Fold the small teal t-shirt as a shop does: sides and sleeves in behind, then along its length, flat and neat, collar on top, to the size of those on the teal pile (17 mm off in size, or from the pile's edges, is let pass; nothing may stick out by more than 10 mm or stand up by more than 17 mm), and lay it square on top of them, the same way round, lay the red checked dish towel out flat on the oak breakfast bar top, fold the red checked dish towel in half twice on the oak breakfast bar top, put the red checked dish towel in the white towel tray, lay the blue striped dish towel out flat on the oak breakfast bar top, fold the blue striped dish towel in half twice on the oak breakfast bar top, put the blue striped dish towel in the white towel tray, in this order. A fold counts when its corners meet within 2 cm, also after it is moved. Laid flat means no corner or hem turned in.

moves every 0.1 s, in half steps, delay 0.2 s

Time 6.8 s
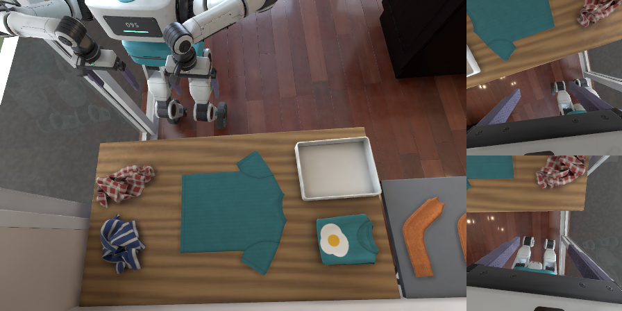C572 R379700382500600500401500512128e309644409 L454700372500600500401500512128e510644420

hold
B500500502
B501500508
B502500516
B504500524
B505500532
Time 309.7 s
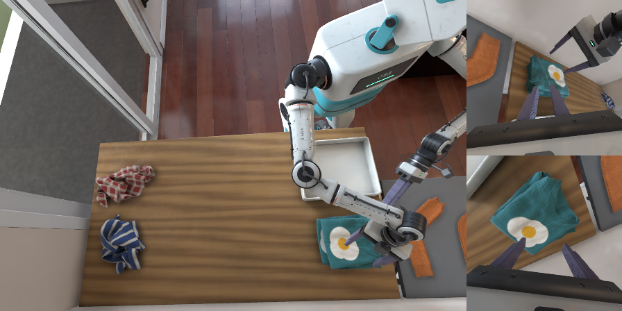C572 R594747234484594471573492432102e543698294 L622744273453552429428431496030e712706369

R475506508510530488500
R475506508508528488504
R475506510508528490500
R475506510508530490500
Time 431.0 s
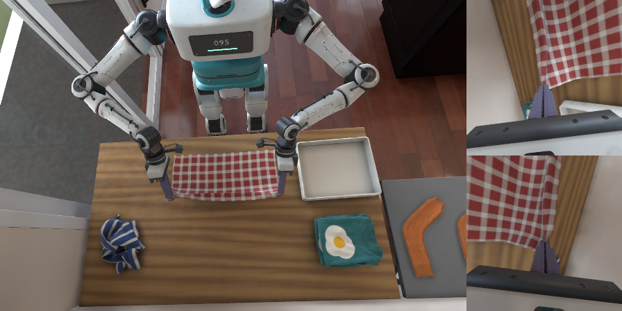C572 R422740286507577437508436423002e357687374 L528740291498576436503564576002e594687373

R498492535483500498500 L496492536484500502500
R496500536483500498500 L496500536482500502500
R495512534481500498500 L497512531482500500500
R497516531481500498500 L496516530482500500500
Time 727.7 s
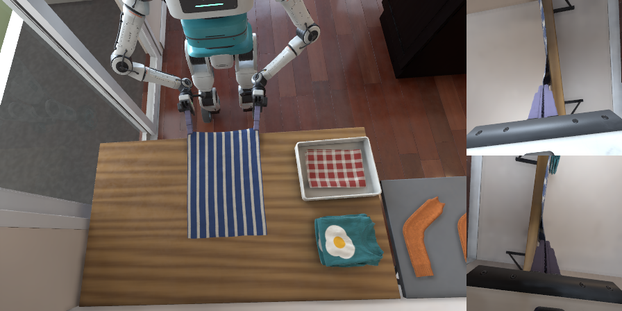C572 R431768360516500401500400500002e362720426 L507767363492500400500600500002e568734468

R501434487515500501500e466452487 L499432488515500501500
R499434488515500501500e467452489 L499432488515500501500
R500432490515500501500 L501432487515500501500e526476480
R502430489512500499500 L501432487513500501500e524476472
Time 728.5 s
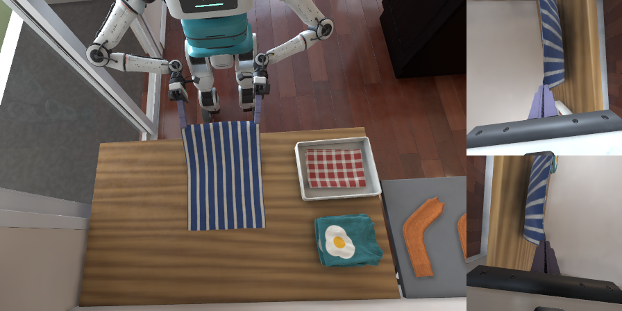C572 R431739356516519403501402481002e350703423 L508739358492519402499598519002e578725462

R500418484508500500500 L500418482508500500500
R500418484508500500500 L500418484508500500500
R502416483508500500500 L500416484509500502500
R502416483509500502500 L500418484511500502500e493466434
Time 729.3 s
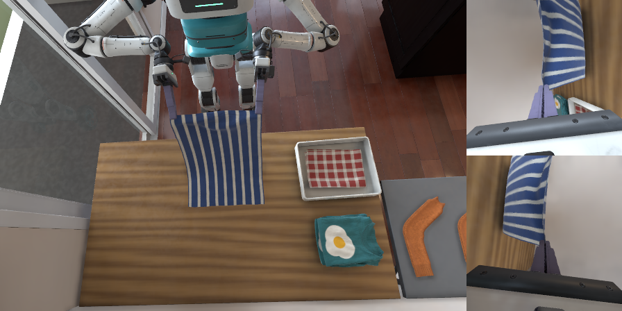C572 R432700348516532407501405468002e346678417 L508700350491532406499595532002e577712435

R500422482504500501500 L502422479504500499500
R500422482504500499500 L500422480504500501500
R502422481504500499500 L502422481504500501500
R502424483504500499500 L502424481504498501500
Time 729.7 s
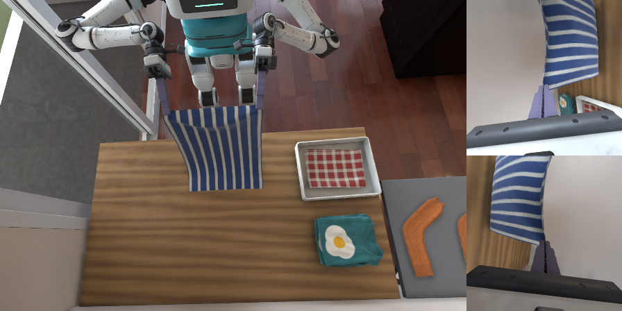C572 R432684344516535408502406465002e347670415 L508684346491535407499594535002e574706425

R502432489504500501500 L502430489504498501500
R501440496504500501500e509462496 L499438496504500499500
R500442500504500499500 L500442500504500499500
R500444502504500499500 L500446502504500501500
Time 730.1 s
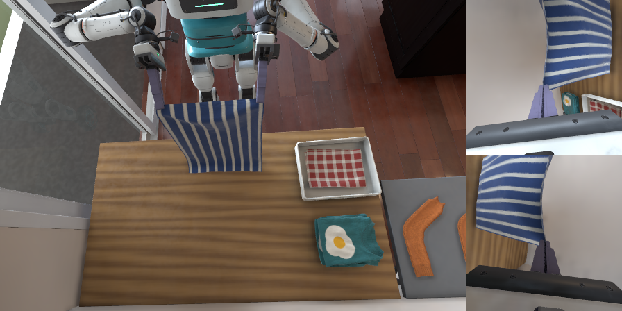C572 R432667341516538409502408462002e350660413 L508667343492538408499592539002e568692413

R499460504 L499460504
R499478506 L501478506
R499486506 L501486506
R499486506 L499486506e504480499
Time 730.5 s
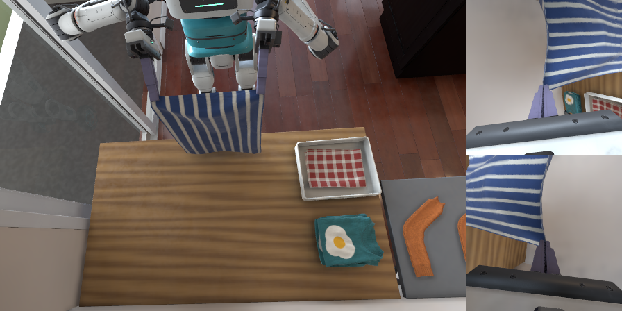C572 R432658341516540410502408460002e351655413 L508658344491540409498591541002e565686409

R499492504 L499492504e509484502
hold
hold
hold
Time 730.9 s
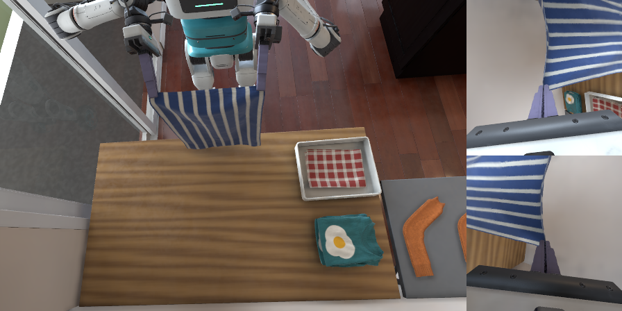C572 R432656343516540410502408460002e351654413 L508656345492540409498591540002e566683409

hold
hold
hold
hold
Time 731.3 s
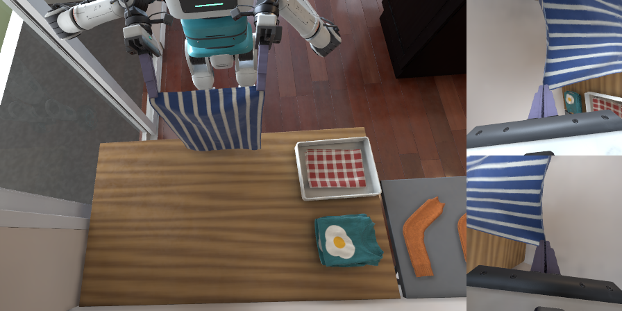C572 R432656343516540410502408460002e351654413 L508656345491540409498591540002e566683409

hold
hold
hold
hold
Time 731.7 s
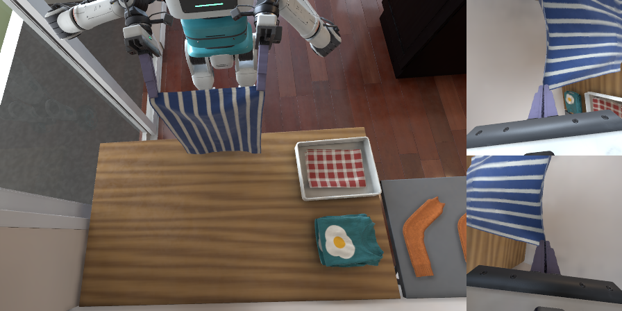C572 R432656343516540410502408460002e351654413 L508656345491540409498591540002e566683409

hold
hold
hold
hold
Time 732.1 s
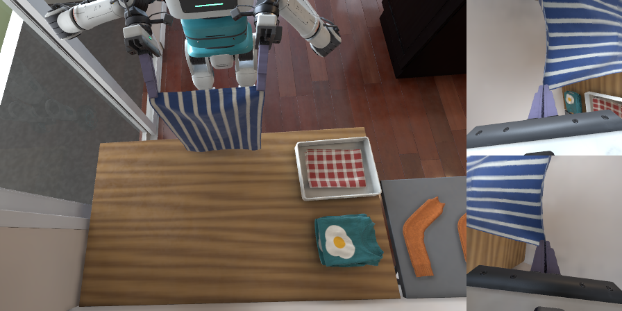C572 R432656343516540410502408460002e351654413 L508656345492540409498591540002e566683409

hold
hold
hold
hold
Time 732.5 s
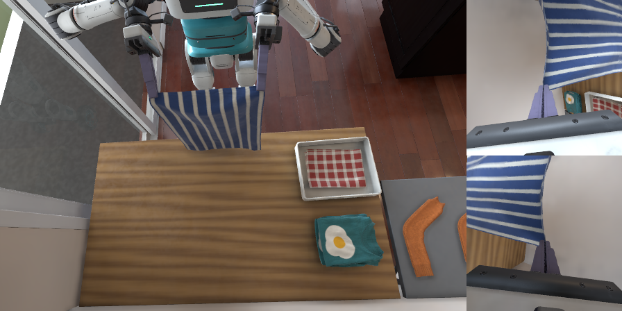C572 R432656343516540410502408460002e351654413 L508656345492540409498591540002e566683409

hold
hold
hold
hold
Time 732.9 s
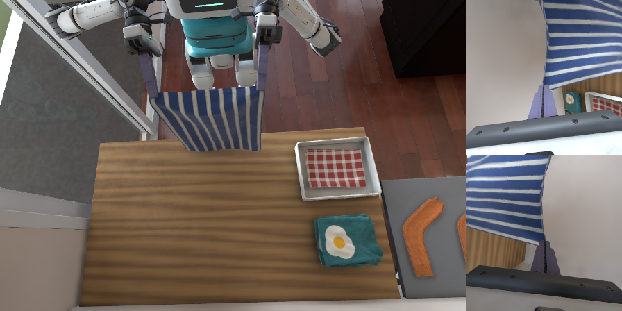C572 R432656343516540410502408460002e351654413 L508656345491540409498591540002e566683409

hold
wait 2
R500508502 L500506502
R499514506 L499514506
R499518506 L500518508
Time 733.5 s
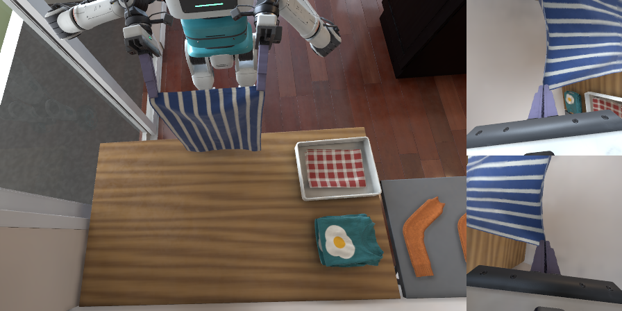C572 R432656343516540410502408460002e351654413 L508656345491540409498591540002e566683409

R500518500 L500520500
R502522463 L501524461
R504528425498500500500 L504528425498500498500
R505532423 L503532423
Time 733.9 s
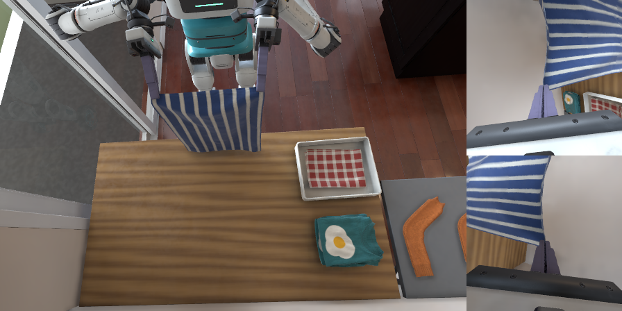C572 R432660342516540410502408460002e351657413 L508660345491540409498592540002e567687411

R503530440496500501500 L503530440496500501500
R501528451496500499500e507514492 L501526451
R501528451496500499500 L503530450
R502540444 L502542444498500498500
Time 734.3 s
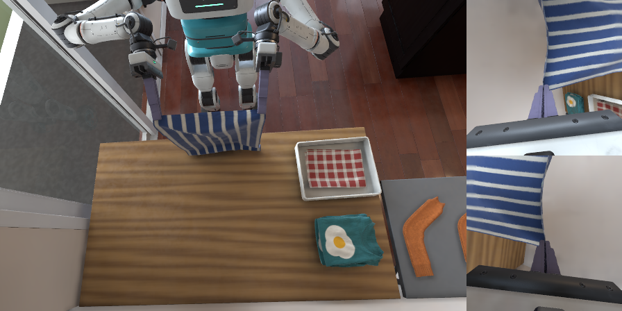C572 R433666328516539409502408461002e353661410 L509666331492539408498592539002e567690411

R503552440498500500500 L503552440496500499500
R505556439 L503554440
R503556442498500498500 L503554442498500500500
R503554448 L503554448498500500500
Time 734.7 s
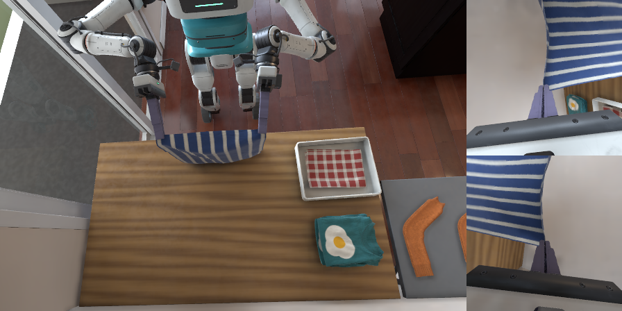C572 R433675316516537408502407463002e355665408 L509675318492537407499593537002e566695413

R502552452498500500500 L502554452498500500500
R503552456496498501500 L503554456
R503554456 L503554456498500500500
R503554456 L501554457
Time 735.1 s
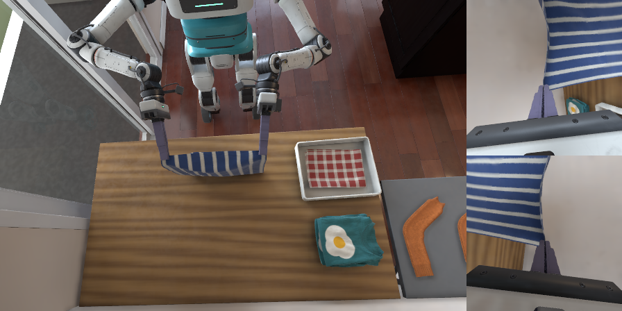C572 R434687304516536408502407464002e359672404 L510687306492536407498593536002e563700413

R501552457 L503552458498500500500
R502550463e522520489 L504548462
R501546469e519518492 L501548469
R502546473e521520491 L500546471
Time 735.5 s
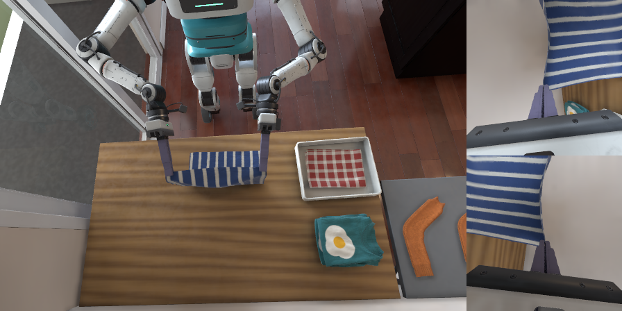C572 R434701293516534408502406465002e365679402 L510701295492535406498594535002e559705413

R502546471e521524493 L502546471
R500548471e521522493 L502546471
R500544473e521518493 L502544473
R500526484e515512495 L501528485
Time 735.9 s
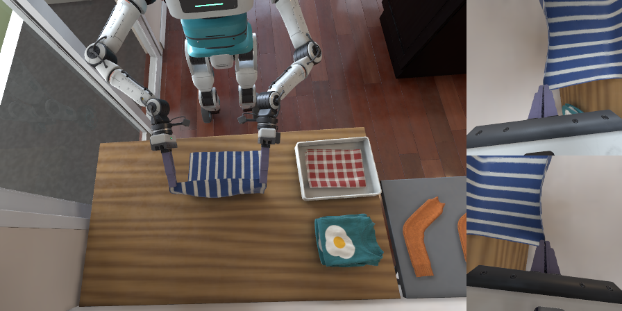C572 R434711286516535408502406465002e369684400 L510711289492534406498594535002e555707413

Re504502499
hold
L500498500
hold
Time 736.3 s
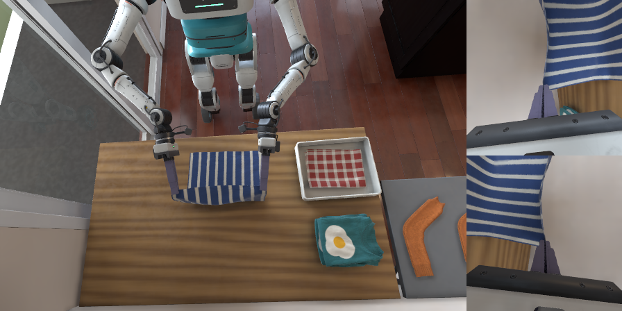C572 R435716283516534408502406466002e371686399 L510716286492534406498594534002e554708412

hold
hold
hold
hold
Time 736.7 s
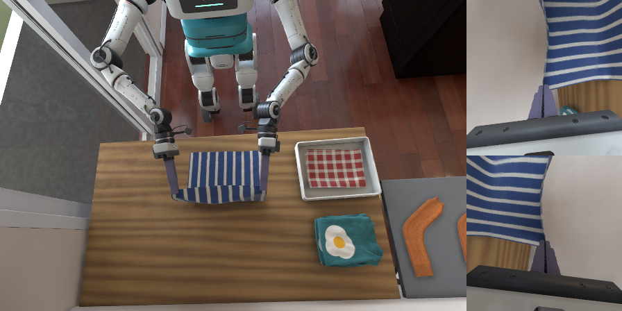C572 R435716283516534408502406465002e371685399 L510716286492534406498594535002e554708412

hold
hold
hold
hold
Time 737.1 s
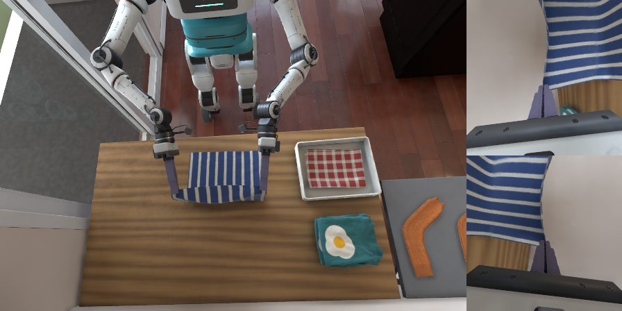C572 R435716283516534408502406465002e371685399 L510716286492534406498594535002e554708412

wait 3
R501516514498504500500 L501514506500504500500
R500528529498508500500 L501528512500506500500
R500528529 L502528518
R499522525 L498520521500502500500
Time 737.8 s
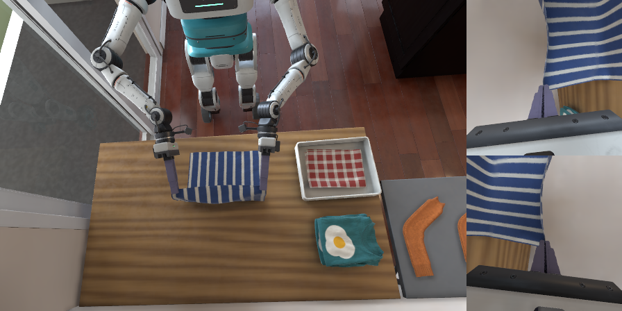C572 R435718285515534407502406466002e371688400 L511718287490535407499594535002e555709414

R499520523 L498518521
R501520522 L501520522
R500522527 L500524527
R499526531 L499528533
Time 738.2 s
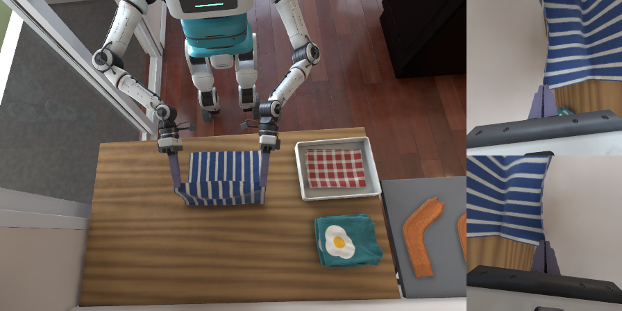C572 R435723291513534407501406466002e369692402 L511723291489534407499594535002e557713418

R499528533 L500528535
R499530533 L501528533
R499530533 L499528531
R499530533 L499528533
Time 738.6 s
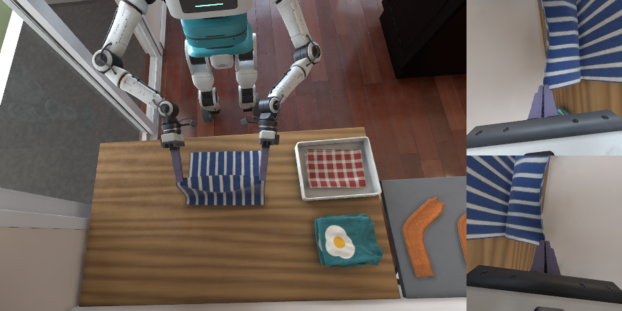C572 R435729298513534407501406466002e366696406 L511729298489534407499594535002e560718424

R499528533e489510513 L499528533
R499526531 L499526531
R500516518 L498516519
R501506506 L499506506
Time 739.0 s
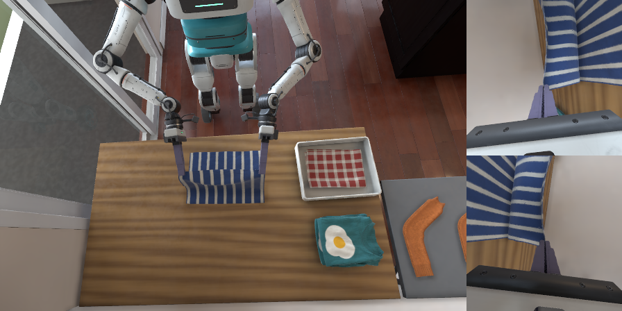C572 R434735305513533407501406466002e363699409 L510735306489534407499594535002e562722430

hold
hold
hold
R500500500
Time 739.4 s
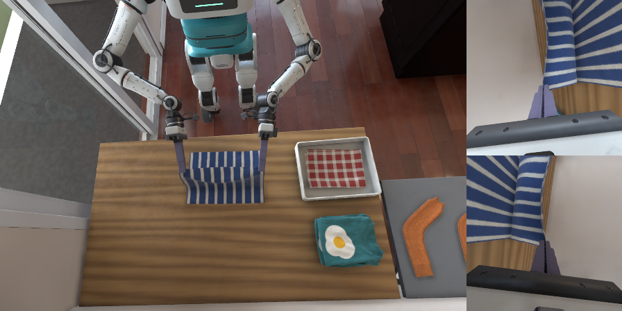C572 R434737307513534407501406466002e363699409 L510737307489534407499594535002e562722430

hold
hold
hold
hold
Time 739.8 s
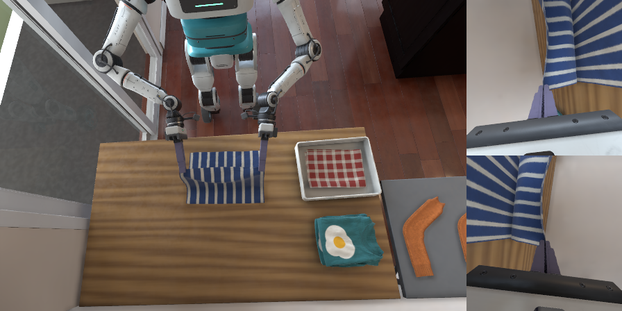C572 R434737307513534407501406466002e363699409 L510737307489534407499594535002e562722430

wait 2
R499514513 L501516512
R500530527 L500530527
R499536533 L499534533
R499534531 L499532531
R498534529 L501536531
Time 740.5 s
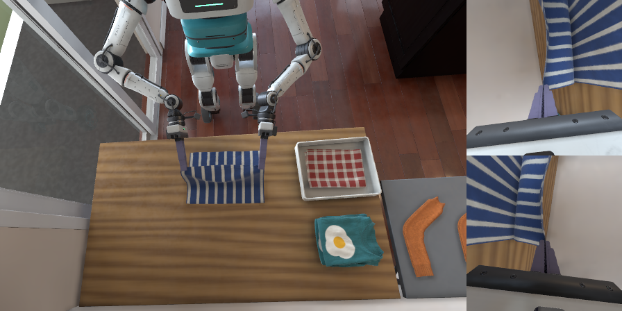C572 R434742312513534407501406466002e362702411 L510742312489534407499594535002e563725435

R499534531 L501534531
R499534531 L499534531
R499534531 L498534529
R500532529 L498534529
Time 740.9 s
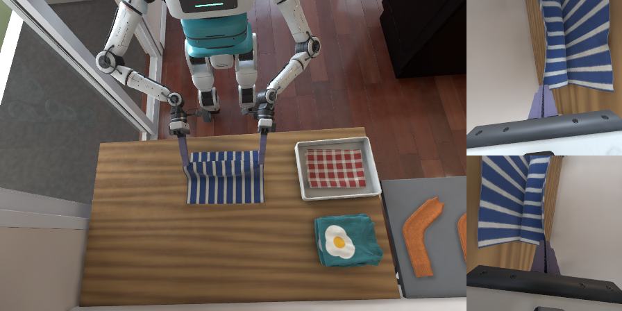C572 R434749319513534407501406466002e361707415 L510749319489534407499594535002e563729442

R500532527e498510509 L500532527
R500530527 L500530527
R500530527 L500530527
R500530527 L500530527
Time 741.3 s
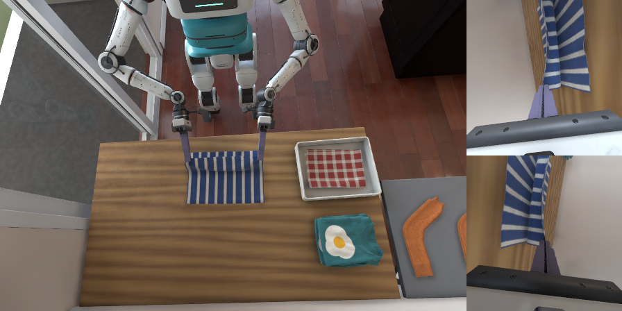C572 R434757325513533407501406466002e361710418 L510757325489534407499594535002e563732448

R500530527 L498530527
R499530523 L499528523
R498528521 L500526520
R500524518 L500526518
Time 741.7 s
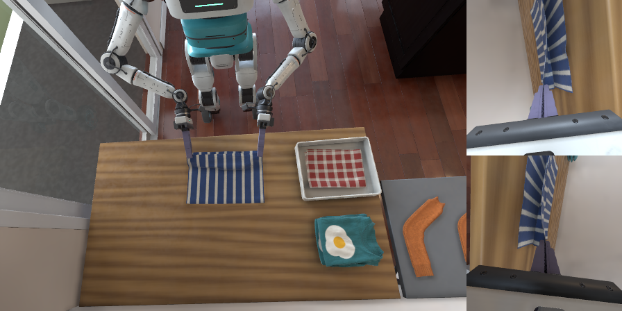C572 R434762330513534407501406466002e361712420 L510762330489534407499594535002e563734453

R500522516 L500522516
R500514510 L500514510
hold
hold
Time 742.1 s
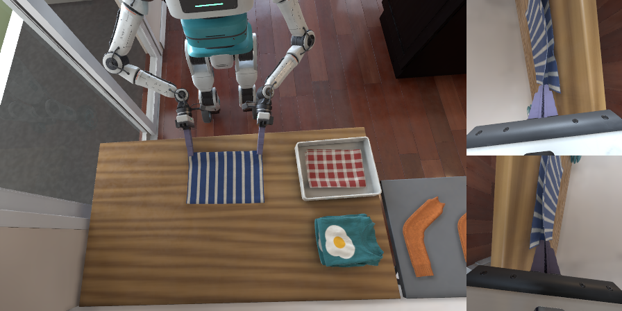C572 R434768334513534407501406466002e361715422 L510767334489534407499594535002e561736458

hold
R498502502502500500500 L499504504
R497508507504500499500 L500508508502500500500
R498510509 L500510510
R500510510502500500500 L500510508504500499500
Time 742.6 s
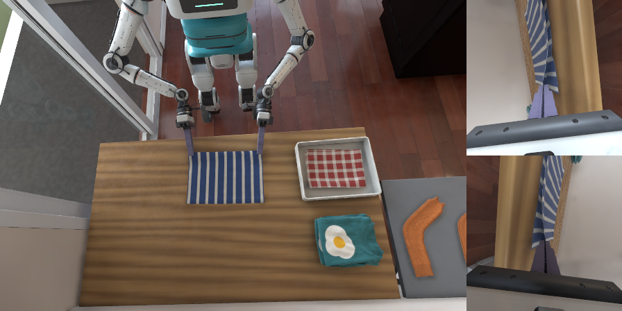C572 R434768334513534407501406465002e361716423 L510768335489535407499594535002e561737458

R500510510504500501500 L500510508
R500508508 L502508508502500500500
R499506504502500500500 L501506506
hold
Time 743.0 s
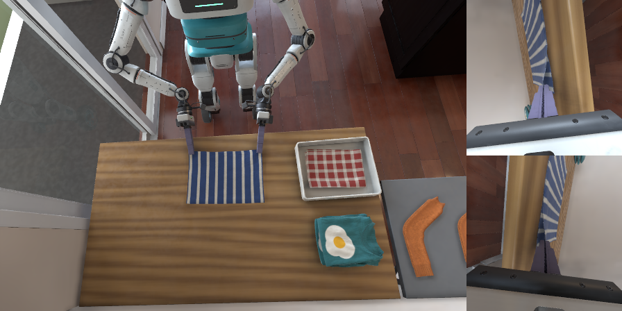C572 R434771337513537408501407463002e361716423 L510770337489537408500593537002e561737459

R500500500
hold
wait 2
R500496498500500500510 L500496498502500500508
R499492496500500500518 L499492496502500500518
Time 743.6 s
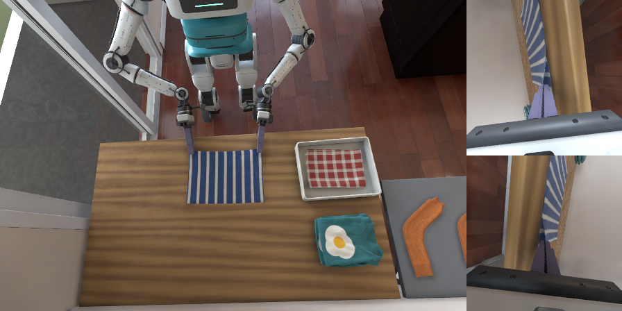C572 R434771337513537408501407463002e360716424 L510771337489537408500593537002e562737460

R501490496 L501490496
R501490496 L499490496
hold
R498498500 L500498500
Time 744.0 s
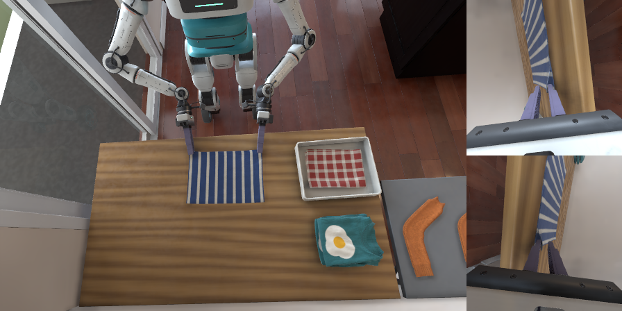C572 R434769336513537408501407463020e360715423 L510769337489537408500593538020e562736458

R498500509 L502500508
R500500516 L500500518
R500498520e495498503 L498498521
R498498521e495498503 L500496518
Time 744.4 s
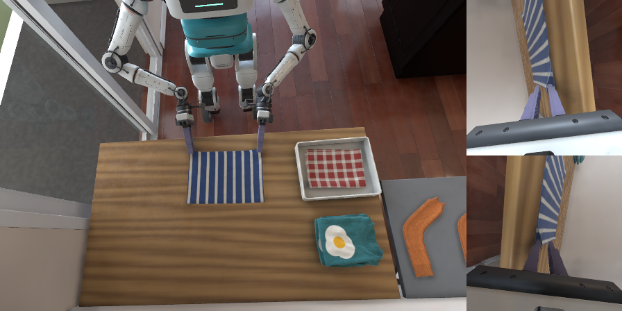C572 R434769338513537408501407463020e359715424 L510769338489538408500593538020e563736460

R498498521e493500506 L500498520
R500498520502500500497 L498496519500500500497
R502484518509504502500 L496484517508502498500
R506470519515506505500 L494470518516506497495
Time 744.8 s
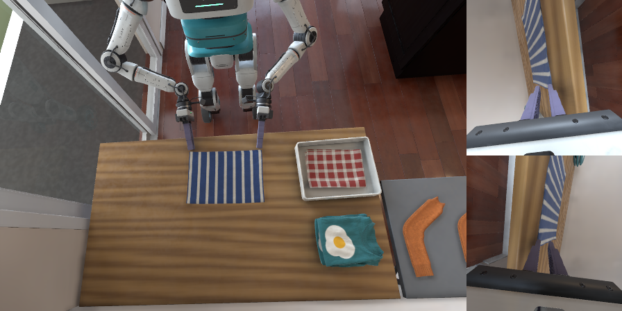C572 R434768342513537408501407462020e358715425 L510768342489538408500593538020e564736463

R510464518518506506500 L492464518519506494500
R510464518520506506500 L490464519519506494496
R508464517520508506495 L490464519519506494500
R508466517518506506500 L492468518519506494500
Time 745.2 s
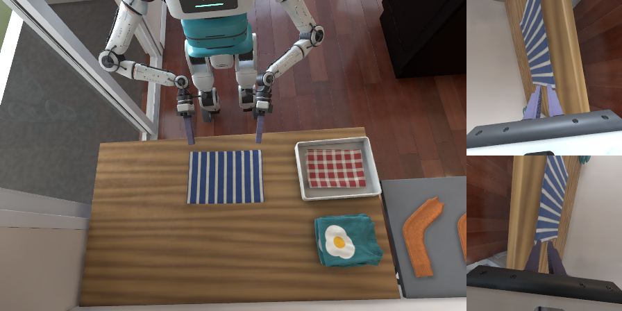C572 R435761347507550414502413450017e358712421 L508760347487550414505587549012e571730457

R507480511511504504500 L496480511512504497500
R503494503 L498494502504502499500
hold
hold
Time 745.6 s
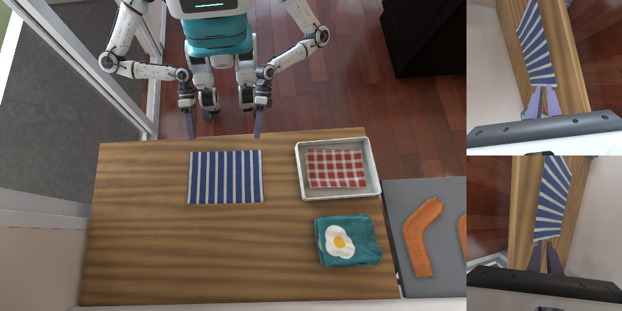C572 R437756349503557418503418443012e360710418 L507756350486558419509582557012e573727452

B501500500
L500500500 B509500500
B522500500
B537500501
B548500501
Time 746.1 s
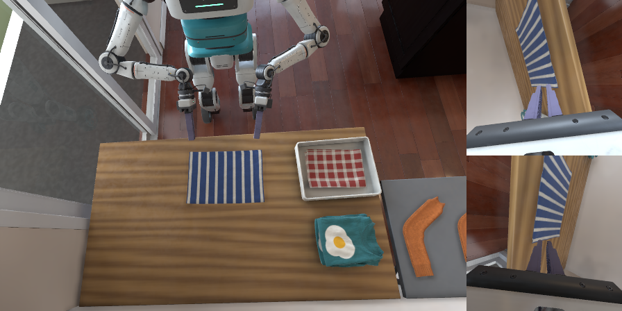C572 R437756348503557418503418443012e361710416 L507756348486557419510582556012e574726451

B555500501
B555500501
B550500500
B541500500
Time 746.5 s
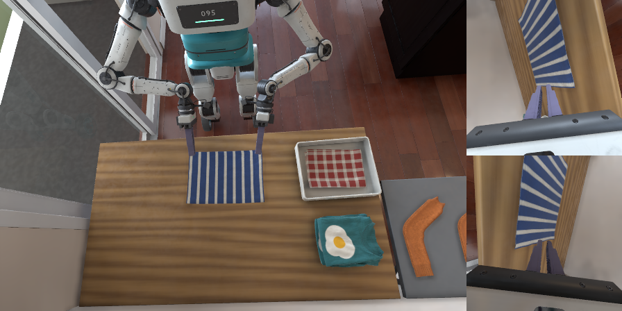C572 R438756325503557418503418443012e362710390 L509756325487557419509582557012e575726425

B528500500
B512500501
hold
hold
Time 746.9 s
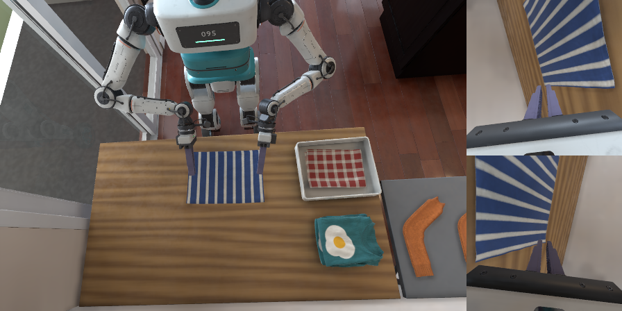C572 R439757309503557418503418443012e363710378 L510756309487558419509582557012e575726412

hold
hold
hold
hold
